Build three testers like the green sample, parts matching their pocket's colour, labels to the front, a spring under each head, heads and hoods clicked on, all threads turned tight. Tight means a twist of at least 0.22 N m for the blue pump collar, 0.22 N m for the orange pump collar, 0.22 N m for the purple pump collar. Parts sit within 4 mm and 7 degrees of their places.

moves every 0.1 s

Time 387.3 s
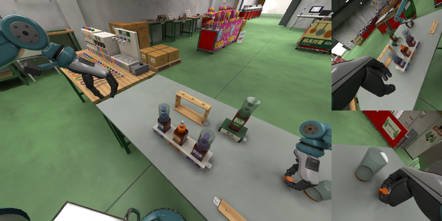C544 R631629283500600500459500409014t515532624i524560626m507561625e630549247 L445562336500600500408500461022t515472624i524435625m506435626e377533278 E512545

R500485500
R500480500e504489495
R500483500e503489496
R500491500
hold
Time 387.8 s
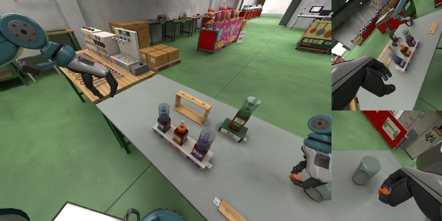C544 R630622283500600500459500409014t515532624i524560626m506561625e631544245 L445561336500600500408500461022t515472624i524435625m506435626e377533278 E512545

Rt502516495i498490497m500492497
hold
hold
R496490502500505500500t502517495
R491479504500510500500i498490496
R483472506500515500500t503518494m500492496
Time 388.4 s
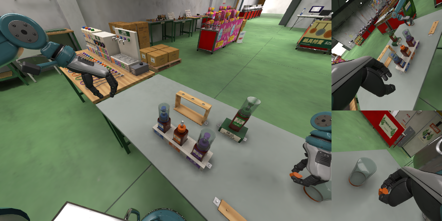C544 R629617284500600500453500412014t515531624i524559626m506560625e632543244 L445561336500600500408500461022t515472624i524435625m506435626e377533278 E512545

R476470509500518500500i498489496
R471471511500519500500t503520493m500491496
R469473512500519500500t502521493
R468476513500519500500
R467477513500518501500e500492499
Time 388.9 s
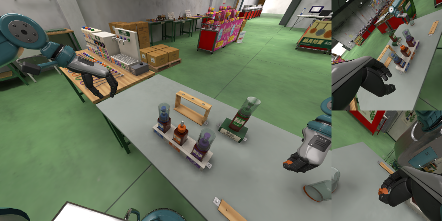C544 R613602290501600501425501433013t515531624i524559626m507560625e633539241 L445561336500600500408500461022t515472624i524435625m506435626e377533278 E512545

R466478513500518501500e500491499
R466478513500519501500e499490502
R465479514500519500500e499494502
R465480514500519500500e499494502
R465482514500519501500e499494502
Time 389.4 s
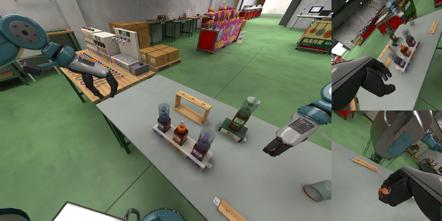C544 R595591297501600500407501463013t515532624i524559626m507560625e632535242 L445562336500600500408500461022t515472624i524435625m506435626e377533278 E512545

R465481514501519501500e498492504
R464482514501519500500
R464483514500519500500
R464485514500519501500
R463485514501519501500
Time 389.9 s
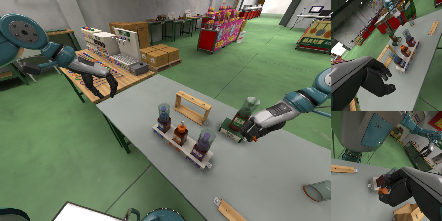C544 R577582304502600500400502494013t515532624i524559626m507560625e630530246 L445562336500600500408500461022t515472624i524435625m506435626e377533278 E512545

R463485514501519501500e493487512
R463486515500519501500e491484514
R463487515500519500500e489484516
R462488515501519500500e485482519
R461490514501519501500e484480518
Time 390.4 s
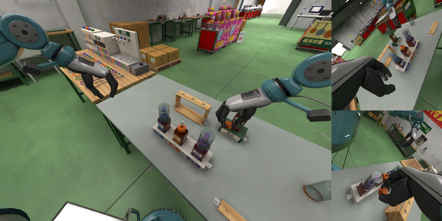C544 R554574313502600501405501532013t515532624i524559626m507560625e625522254 L445562336500600500408500461022t515472624i524435625m506435626e377533278 E512545

R461491515500519501500e480477520
R461493515500519500500
R461495515501519500500
R461499515501519501500
R462504515501519501500e462476522
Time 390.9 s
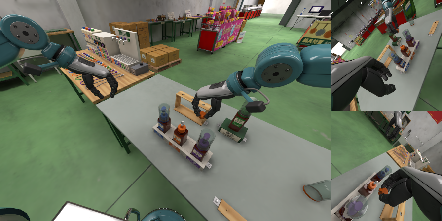C544 R533571321502600501422501563013t515532624i524559626m507560625e610510266 L445562336500600500408500461022t515472624i524435625m506435626e377533278 E512545

R464513514500519501500e459479522
R469520513500518501500
R480523509501516500500
R491523504501512500500
R498514501501507501500
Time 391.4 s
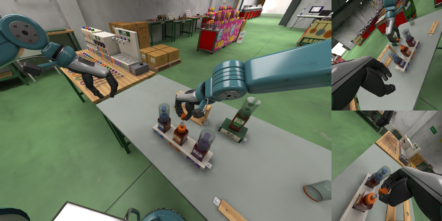C544 R520580326502600501443500582013t515532624i524559626m507560625e593504276 L445562336500600500408500461022t515472624i524435625m506435626e377533278 E512545

R500505500t503520493i498488496
R500500500500501500500
hold
hold
R501503500
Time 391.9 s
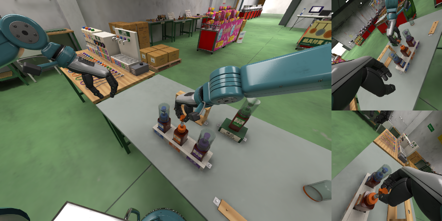C544 R519582326501600501446500584013t515532624i524559626m507560625e593505277 L445562336500600500408500461022t515472624i524435625m506435626e377533278 E512545

R502505500500501499500
R501506500
R500506500
R500506500
R500504500
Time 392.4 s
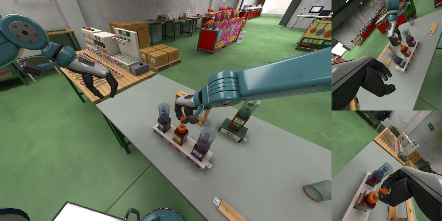C544 R520585326502600501447500585013t515532624i524559626m507560625e593506278 L445562336500600500408500461022t515472624i524435625m506435626e377533278 E512545

hold
hold
R501504500
R501506500
R501507500
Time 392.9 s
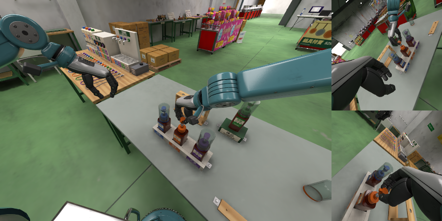C544 R520586326502600502447500585013t515532624i524559626m507560625e593507278 L445562336500600500408500461022t515472624i524435625m506435626e377533278 E512545

R501507500
R501508500
R501508500
R501508500
hold
hold
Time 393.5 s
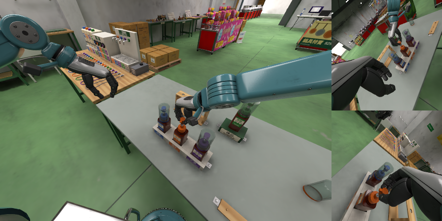C544 R520586327502600502447499585013t515531624i524558626m507560624e593508279 L445562336500600500408500461022t515472624i524435625m506435626e377533278 E512545

R501504500e498498500
R501501500t503516495i498491497m499494498
Rt501505499i499497499m500498499
Rt500499500i500501500m500500499
Rt500499500i500501500m500501500
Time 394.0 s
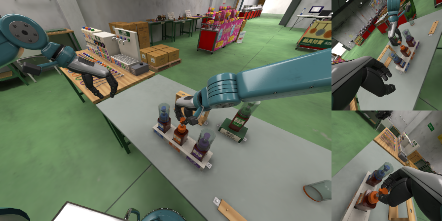C544 R520586326502600501447500585016t515530624i525560626m507561624e592506278 L445562336500600500408500461022t515472624i524435625m506435626e377533278 E512545

Rt500498500i500502500m500502500
Rt500498500i500502500m500502500
Rt500495500i500507500m500506500
Rt500494500i500509500m500508501
Rt500497500i499507500m500506501
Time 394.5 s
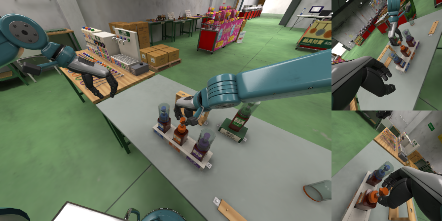C544 R520586326502600501447500585029t515524624i525568626m507568625e592507278 L445562336500600500408500461022t515472624i524435625m506435626e377533278 E512545

hold
R500499500
R500496500
R500492500499500501500
R500489500
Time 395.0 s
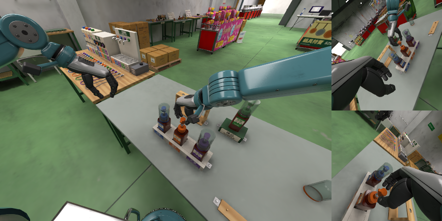C544 R520584326502600501447500585031t515524624i524570626m507569625e592506277 L445562336500600500408500461022t515472624i524435625m506435626e377533278 E512545

R500487500499500501500
R500488500500500501500
R500491500500500501500
R500495500
hold
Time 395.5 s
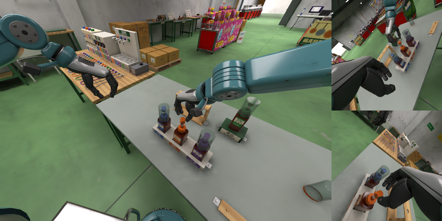C544 R520579326500600500447500585031t515524624i524570626m507569625e594504276 L445562336500600500408500461022t515472624i524435625m506435626e377533278 E512545

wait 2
Rt504502500i501504500m500501500
Rt528516497i502522500m500512503
Rt548535485i502545493m500543502
Rt547553468i502561477m499561492
Rt521560457i501547476m498562479
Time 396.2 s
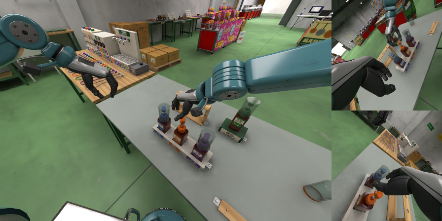C544 R520579326500600500447500585042t562554612i526614620m507609628e594504276 L445562336500600500408500461022t515472624i524435625m506435626e377533278 E512545

Rt496549462i500526481
Ri500509491m498517488
Rt490510493i500501499
Rt497501500i499484510m499491505
Rt502497503i497460512m500468512
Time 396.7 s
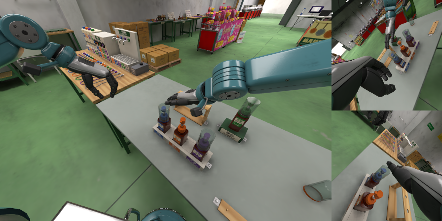C544 R520579326500600500447500585023t559602575i526636604m504645610e594504276 L445562336500600500408500461022t515472624i524435625m506435626e377533278 E512545

Rt504495504i497450504m501449506
Rt505495503i498460494m501451496
Ri499481493m500471493
Rt502498501i500492495m500488495
Rm500496498
